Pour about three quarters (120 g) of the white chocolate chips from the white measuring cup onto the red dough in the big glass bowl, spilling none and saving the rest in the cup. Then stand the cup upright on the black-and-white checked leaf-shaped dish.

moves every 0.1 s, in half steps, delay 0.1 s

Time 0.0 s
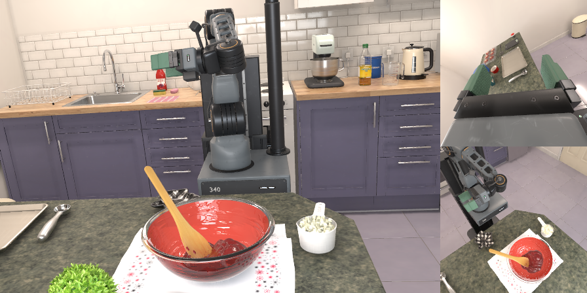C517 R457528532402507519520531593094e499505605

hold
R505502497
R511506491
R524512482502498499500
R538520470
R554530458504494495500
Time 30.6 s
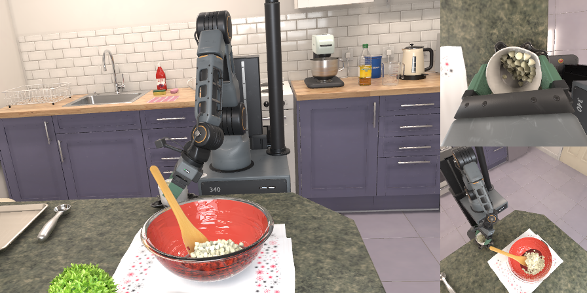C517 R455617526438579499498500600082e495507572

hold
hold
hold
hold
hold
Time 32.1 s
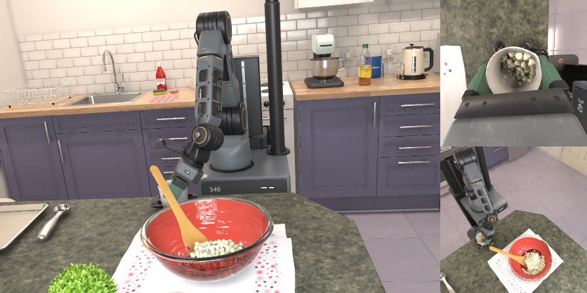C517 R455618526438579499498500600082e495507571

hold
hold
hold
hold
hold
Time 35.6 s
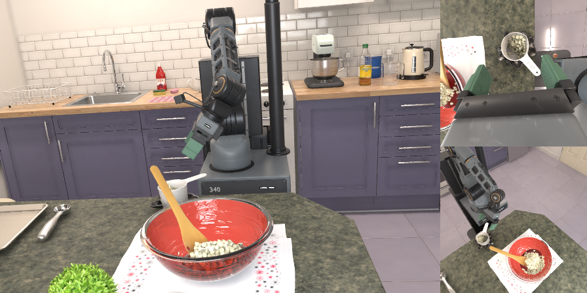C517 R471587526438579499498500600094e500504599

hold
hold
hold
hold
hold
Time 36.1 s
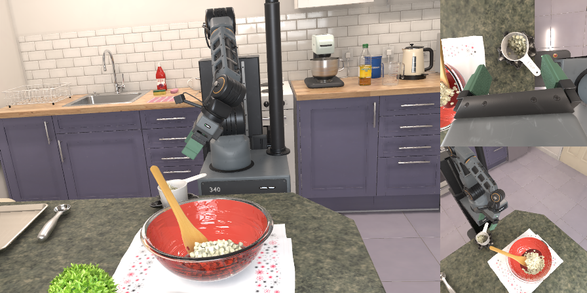C517 R471587526438579499498500600094e500504599

hold
hold
hold
hold
hold
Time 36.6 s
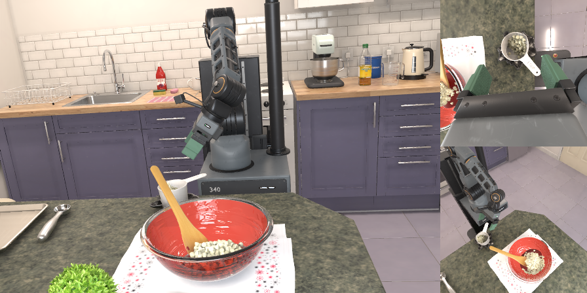C517 R471587526438579499498500600094e500504599

hold
hold
hold
hold
hold
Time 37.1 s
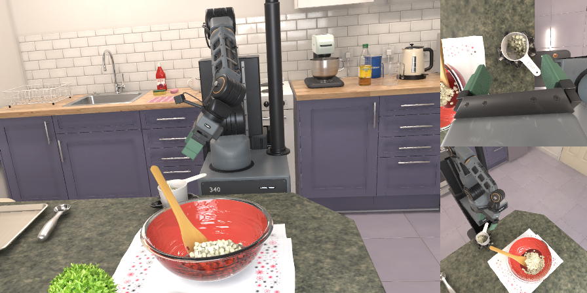C517 R471587526438579499498500600094e500504599

hold
hold
hold
hold
hold
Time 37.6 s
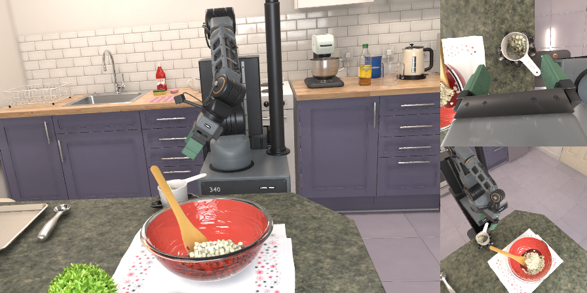C517 R471587526438579499498500600094e500504599

hold
hold
hold
hold
hold
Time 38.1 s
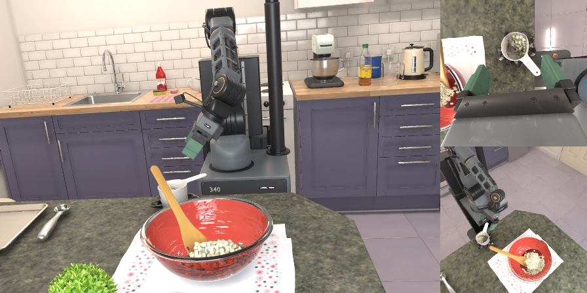C517 R471587526438579499498500600094e500504599

hold
hold
hold
hold
hold
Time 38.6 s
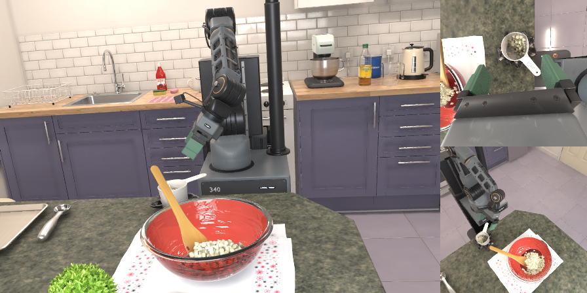C517 R471587526438579499498500600094e500504599

hold
hold
hold
hold
hold
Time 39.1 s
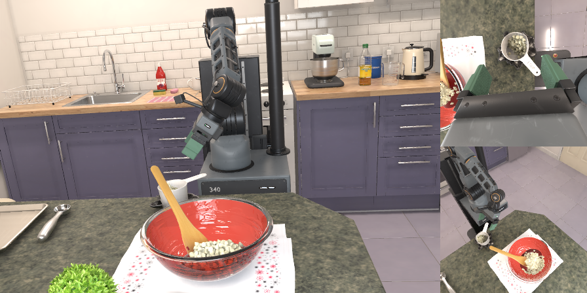C517 R471587526438579499498500600094e500504599

done
